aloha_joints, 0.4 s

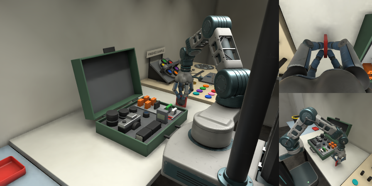R joints 94 -52 36 95 0 49 -86, 367 -444 69, 0 0 -100, 71 71 0, 17, tips 0 -18 157, 19 0 157, 0 19 157, -18 0 156. Torso joints 591. Base. Camera -92 680 563, 53 -76 -38, -81 -58 4
[1.637, -0.916, 0.632, 1.660, -0.002, 0.850, -1.503, 0.11, 0.000, -0.018, 0.157, 0.019, 0.000, 0.157, 0.000, 0.019, 0.157, -0.018, 0.000, 0.156, 0.591, 0.000, 0.000, 0.000]

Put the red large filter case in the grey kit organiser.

[1.624, -0.919, 0.549, 1.684, -0.002, 0.908, -1.418, 0.01, 0.000, -0.008, 0.153, 0.005, 0.000, 0.150, 0.000, 0.004, 0.150, -0.005, 0.000, 0.150, 0.591, 0.000, 0.000, 0.000]
